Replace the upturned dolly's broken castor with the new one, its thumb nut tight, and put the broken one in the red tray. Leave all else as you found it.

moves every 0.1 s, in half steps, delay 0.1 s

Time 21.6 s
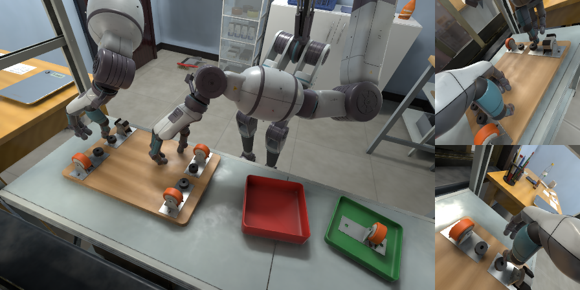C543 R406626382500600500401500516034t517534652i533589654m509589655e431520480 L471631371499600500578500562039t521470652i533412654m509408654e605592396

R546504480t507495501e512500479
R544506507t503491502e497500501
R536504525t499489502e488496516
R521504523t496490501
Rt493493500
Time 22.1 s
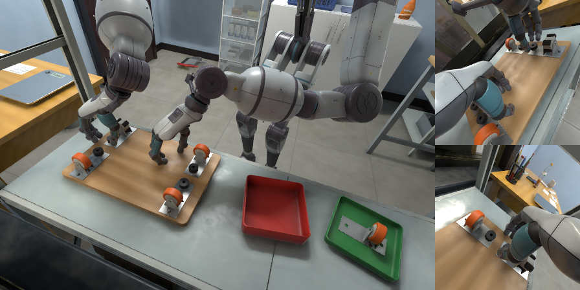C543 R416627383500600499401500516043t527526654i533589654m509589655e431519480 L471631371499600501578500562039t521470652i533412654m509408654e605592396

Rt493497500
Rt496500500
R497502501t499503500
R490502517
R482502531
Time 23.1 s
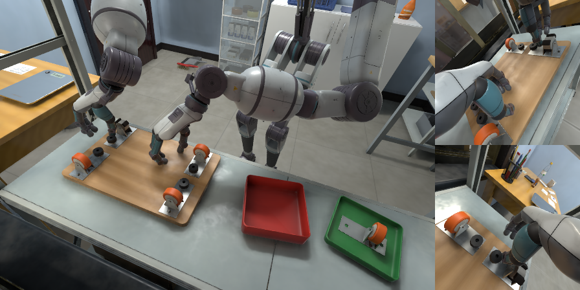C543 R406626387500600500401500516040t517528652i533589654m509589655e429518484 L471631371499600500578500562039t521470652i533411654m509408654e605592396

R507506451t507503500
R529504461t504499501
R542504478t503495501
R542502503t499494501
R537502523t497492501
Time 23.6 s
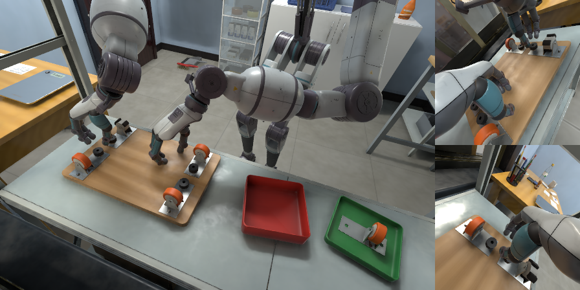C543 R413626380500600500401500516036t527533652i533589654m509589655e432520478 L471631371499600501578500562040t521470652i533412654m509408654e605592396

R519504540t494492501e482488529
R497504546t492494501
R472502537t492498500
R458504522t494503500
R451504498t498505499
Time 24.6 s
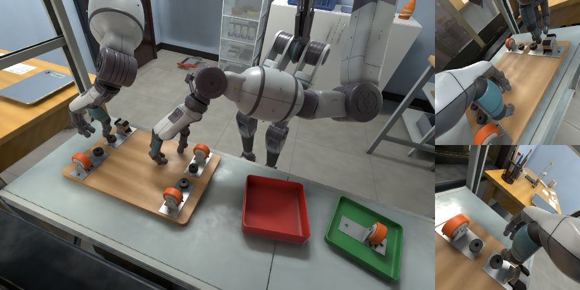C543 R407627389500600500401500516019t522542650i533581653m509581652e428518486 L471631371499600501578500562039t521470652i533411654m509408654e605592396

R535500511t500487503i501506502m500507503
R539502499
R538506485
R534504473e516502472
R524504465e520502465
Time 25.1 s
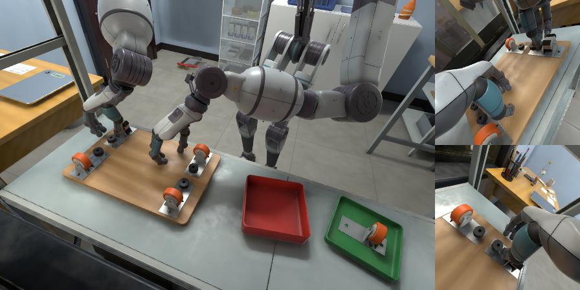C543 R416627388500600500401500516037t521530653i534587655m509587655e429519484 L471631371499600501578500562039t521470652i533411654m509408654e605592396

R517502461e520504465
R510506474
hold
hold
hold
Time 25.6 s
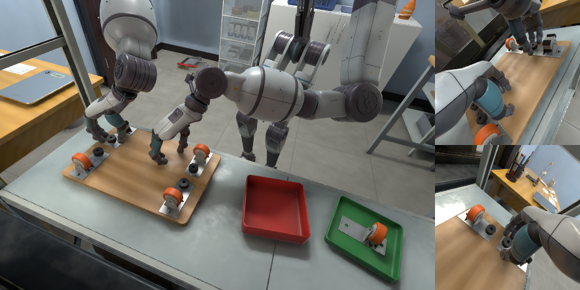C543 R419627383500600500401500516038t521528653i534587655m509587655e431520479 L471631371499600501578500562040t521470652i533411654m509408654e605592396

R498502499500506500500t500502500i500498500m500498500
R498502499500516500500t500501500i500499500m500499500
R499504497500540500500t501512498i499494499m500494498
R498504499502564501500t500501500i500499500m500498500e535526453
R501506498503578499500t500502500i500498500m500498500
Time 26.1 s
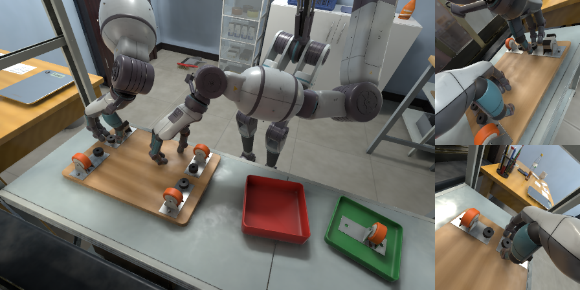C543 R419627383500600499409500542028t522535652i533583654m509583654e435523474 L471631371499600500578500562040t521470652i533411654m509408654e605592396

R499502497503578499500t501512497i500493498m500494498
R500504500503556499500t503528491i498485496m500486495
R498504499502528501500t505541483i498480493m499480491
R495504502502502501500t505538483i498482493m499485493e504496493
R496502503502482501500t505539483i497480494m499485494e489486508
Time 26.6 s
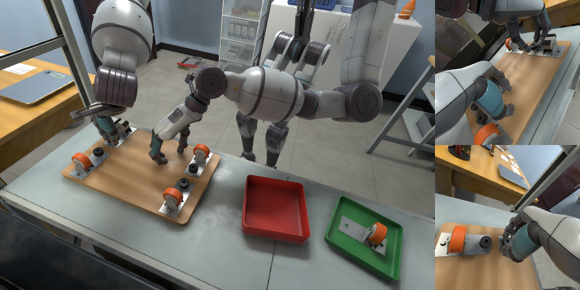C543 R419627383500600499432501573016t521540651i534578653m508575651e442528467 L471631371499600501578500562040t521470652i533411654m509408654e605592396

R495502502500444500500i497480494
R493502501500406500500t506537484i497481494e445458561
R493502501500386500500t506532487i497484495m500488496
R496502500498382499500t506527490i497488496m500491497e439448585
R494502499498382499500t505520493i498491497m500495498
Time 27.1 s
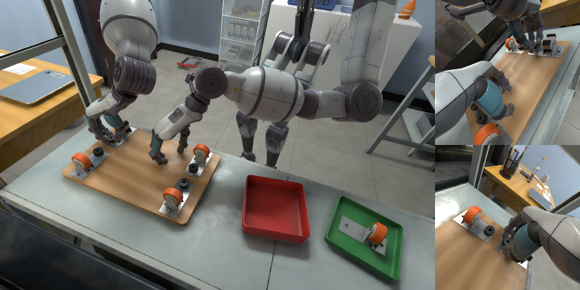C543 R419627383500600501400500505016t520540652i534577654m508575653e430518481 L471631371499600501578500562039t521469652i533411654m509408654e605592396

R495502497497388498500t504513496i499494498m500497498e452456586
R497502498497422498500t501505499i500498500m500499500
R497502496497458498500t500501500i500501500m500500501
R498502495498490499500t499501500m500501500
R500504496498516499500t500501500i500501500
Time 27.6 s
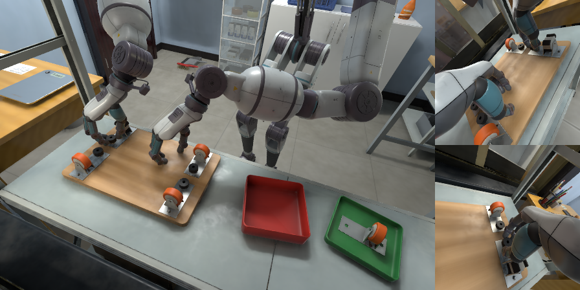C543 R419627383499600500413500450020t520536652i534578654m508576653e423513493 L471631371499600501578500562039t521469652i533411654m509408654e605592396

R499504497501556498500t500501499i500501500m500502500e520518461
R499504497501592498500t501499499i500503500m500503500e535528433
R500504496502612501500t501498499i500504500m500504500
R501506498503616502500i500503500m500502500e556548412
R500504500504616500500i500499500
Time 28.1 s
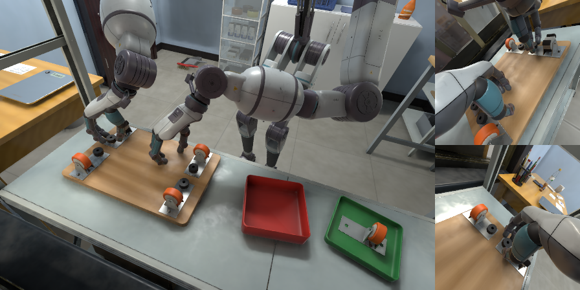C543 R419627383501600498403501525026t520534652i534582654m508580653e432521478 L471631371499600501578500562039t521470652i533411654m509408654e605592396

R500504500504610500500t502498502i500500501m501502502e566546420
R501504498504578500500t502501502i500497501m501499502
R501504498504540500500i500497500m501498501
R500504500503508502500t500501500i500499500m501500500
R498504499502484501500t501510498i499495499m500496499
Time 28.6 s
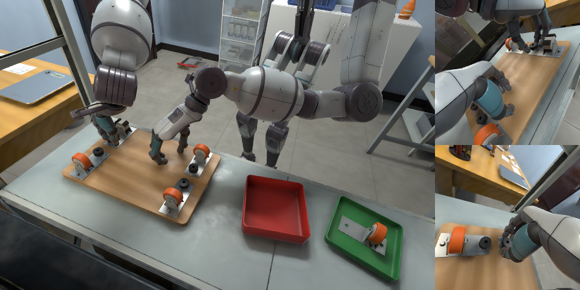C543 R419627383500600500432500573025t521534653i534579655m509579654e442528467 L471631371499600501578500562040t521470652i533411654m509408654e605592396

R497502498500442500500t502520494i498491497m499491496
R497502498500406500500t503529490i498486495m499486494e446456559
R498500499497388501500
R497500498498384499500t502525492m500491497e440446583
R497498498498382499500t502523493i498488497
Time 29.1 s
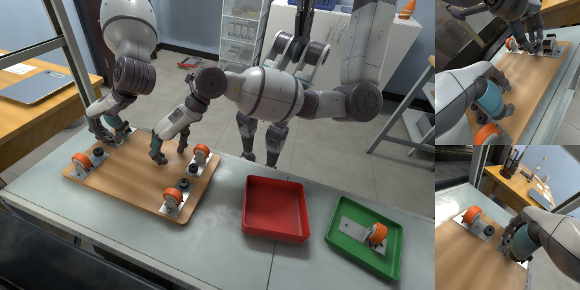C543 R419628383500600501400500505018t522538652i534578654m509576653e430519481 L471631371499600501578500562040t521470652i533411654m509408654e605592396

R497498496498390499500t501517495i499491498m500494498e453456584
R499500497497422498500t501506498i500497499m500498499
R499500497497458498500t501500500i500500499m500500499
R500500496497490498500i500501500m500500499
R500500496498516499500t500500499i500501500m500501500e503502490
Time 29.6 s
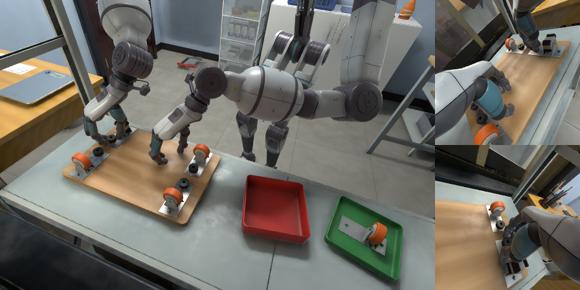C543 R419627383499600500413499450022t522536653i534579654m509577653e423513494 L471631371499600501578500562040t521470652i533411654m509408654e605592396

R499502497499558497500i500501500m500501500e518514460
R499502497501594498500t500499500i500502500m500502500
R499504497503612499500e550542415
R501506498504616500500t501499500m499502499
R501504498503618502500t500499500i500501500m500502500e564548410
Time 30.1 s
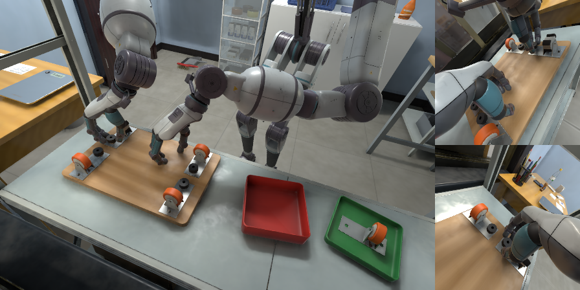C543 R419627383501600498403501525026t521534653i534581654m509580653e432521479 L471631371499600501578500562040t521470652i533411654m509408654e605592396

R500506500506612501500i500499500m500500501
R500502500506578501500i500501500m500502501
R500504500504540500500t501511498i499495499m500497499
R498502499502508501500t502526493i498488497m499490496
R498504499502484501500t500497501i500499501m500498501
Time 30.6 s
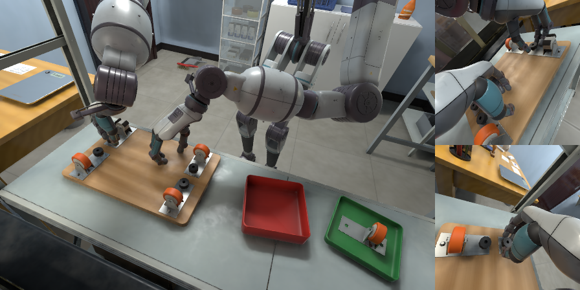C543 R419627383500600499432501573019t522538652i533579654m509577652e442529467 L471631371499600501578500562040t521470652i533411654m509408654e605592396

R497502501500444500500t501507498i499497499m500499500e468470533
R496502500500406500500t502524492i498488496m500493497
R496502500497388501500t504537485i498482493m499486493e438448573
R497502501497384501500t503534486i498485494m499487494
R496500500498384499500t504532487i498485495e443452590
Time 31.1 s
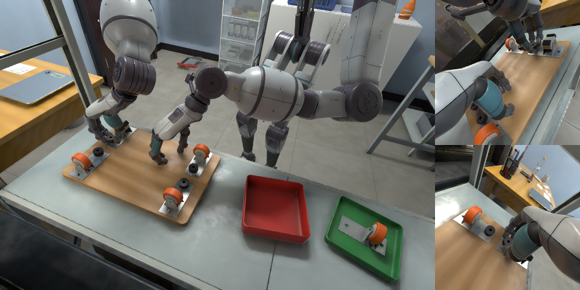C543 R419628383499600500400499505016t522540652i534577653m508576652e430519481 L471631371499600501578500562039t521469652i533411654m509408654e605592396

R497498498498390499500t503531488m500487495
R497498498497420498500t503530488e468470562
R497496498497458498500t503528490i498486496m500489496
R496494495499484497500t502525491i498488496m500490496
R497492496t502521493i498490497m500492497
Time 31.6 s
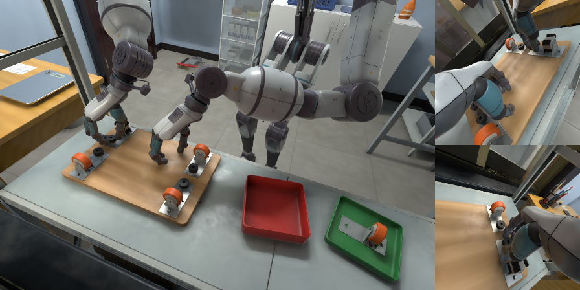C543 R419627384500600501414500448016t522540652i534577654m508576653e423512494 L471631371499600501578500562040t521470652i533411654m509408654e605592396

R497492496498498499500t501518494i499491497m500493497
Rt501515496i499493498m500494498
Rt501514496i499494498m500495498
Rt501513496
Rt500510497i499496499m500497498
R497498496t500503499i500499499m500499499
R497502496t501500500i500501500m500501500
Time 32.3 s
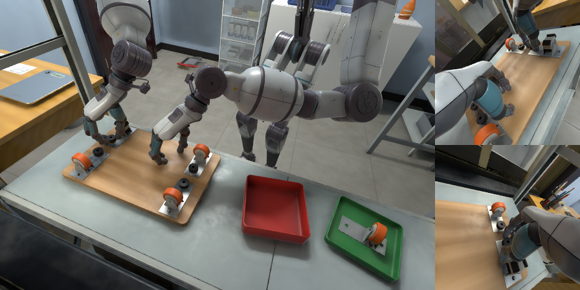C543 R419627383500600500415500448019t521538653i534578654m508577653e423512494 L471631371499600501578500562040t521470652i533411654m509408654e605592396

R499504497500508500500t501500500
R499504497500522500500t500501499i500502500m500501500
R498506499501558498500t500500499m500502500e519518458
R500506500503594499500t500499499i500503500m500503500
R501506498504612500500t501498500m500503500e551542414
